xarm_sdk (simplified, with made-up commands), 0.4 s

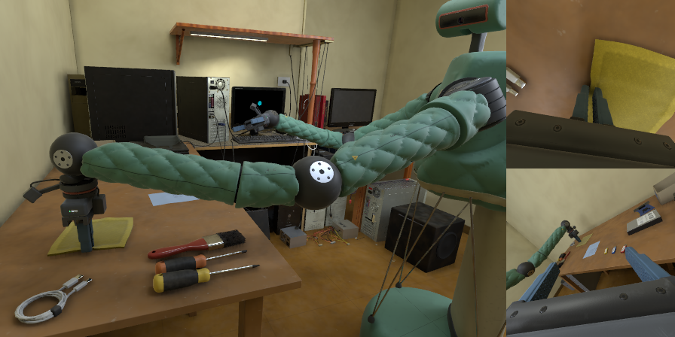R 883 31 963, 24 97 -7, 88 -24 -40, 110. L 856 867 795, 0 0 -100, 63 -78 0, 9. Camera 279 1267 1161, 39 -88 -28, -91 -42 3
right.set_servo_cartesian([883.5, 30.5, 962.7, -100.1, -65.8, -4.5])
right.set_gripper_position(850)
left.set_servo_cartesian([856.3, 866.8, 795.1, 179.8, 0.1, 39.0])
left.set_gripper_position(67)

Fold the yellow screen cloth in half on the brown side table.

right.set_servo_cartesian([884.3, 31.1, 961.9, -100.0, -65.8, -4.6])
left.set_servo_cartesian([858.0, 865.4, 806.8, 180.2, 0.1, 39.0])
